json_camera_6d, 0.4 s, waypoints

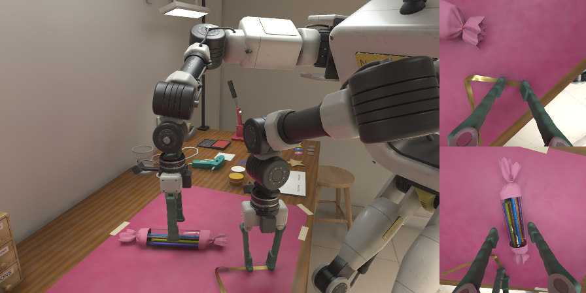R -114 206 844, 0 94 34, 2 -34 94, 70. L 98 283 787, -2 94 34, 99 -2 14, 36. Camera 1296, 2 -94 -34
{"right": {"position": [-0.114, 0.206, 0.844], "rotation": [-1.000, -0.007, 0.023, 0.025, -0.336, 0.942], "gripper": 0.070}, "left": {"position": [0.098, 0.283, 0.787], "rotation": [-0.136, -0.336, 0.932, 0.990, -0.023, 0.136], "gripper": 0.036}}

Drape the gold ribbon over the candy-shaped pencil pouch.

{"right": {"position": [-0.122, 0.188, 0.859], "rotation": [-0.999, -0.031, 0.033, 0.042, -0.333, 0.942], "gripper": 0.070}, "left": {"position": [0.098, 0.286, 0.788], "rotation": [-0.137, -0.337, 0.931, 0.990, -0.024, 0.137], "gripper": 0.000}}
